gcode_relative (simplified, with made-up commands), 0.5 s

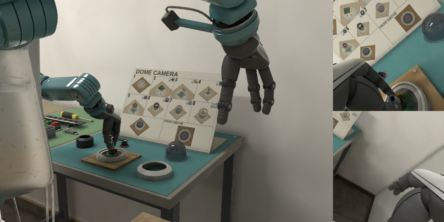R 313 -473 274, 0 0 -100, 100 0 0, 96, tips 15 -12 123, 21 106 124, 4 106 125. L 415 67 55, 0 0 -100, -93 -38 0, 3, tips 16 -33 124, 16 -58 126, 7 -44 63. Base. Camera -136 -744 392, 68 69 -23, 71 -70 1

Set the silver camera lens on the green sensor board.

T2 G91 G1 X-0.4 Y0.7 Z-0.7 A0.1 B0.0 C-50.7 S0.0
